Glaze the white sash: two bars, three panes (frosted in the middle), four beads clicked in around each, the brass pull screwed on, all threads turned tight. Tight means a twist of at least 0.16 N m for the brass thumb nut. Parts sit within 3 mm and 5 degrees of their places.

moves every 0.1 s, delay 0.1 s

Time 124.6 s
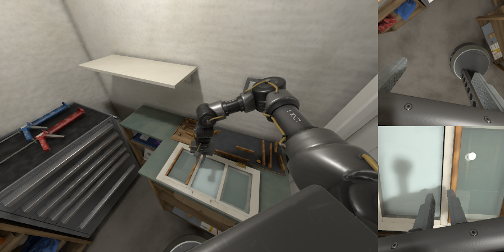C543 R517654343497599486401499512022e572557349 L350584263500600500594500533110e357501202 E479543

R537490521504464500500e522482496
R537490521504464501500e523483494
R536490520504464501500
R536490520504464501500
R536489521503464502500
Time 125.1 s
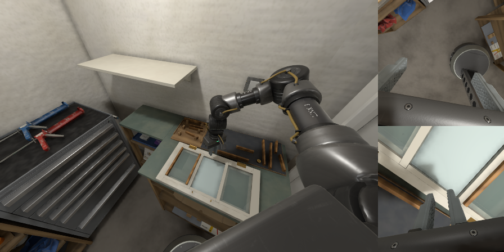C543 R536648353503600494412500452022e583547346 L350583262500600500594500533110e357501202 E479543

R535490520503465502500
R535490520503465503500e537498486
R529492517502470503500
R523494513501477502500
R513496508501485501500
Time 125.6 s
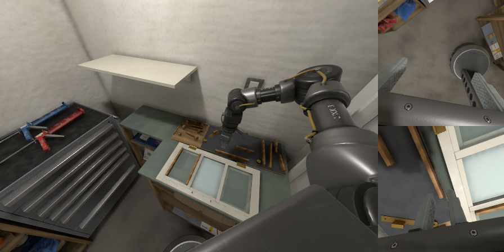C543 R552644362500600499451499413022e599545340 L350584263500600500594500533110e357501202 E479543

R506498503
R501499501500498500500
hold
hold
R508512497
